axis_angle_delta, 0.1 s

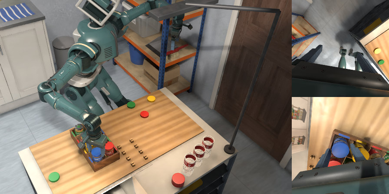R 318 -628 108, 1 0 -100, -100 4 -1, 62. L 461 264 253, 0 0 -100, 0 -100 0, 110. Base. Camera 813 -1416 1292, -23 71 -67, 94 33 4

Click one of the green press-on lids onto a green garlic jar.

right position: 0.0 0.0 0.1
left position: 0.0 0.0 0.0
base: 0.0 0.0 0.0
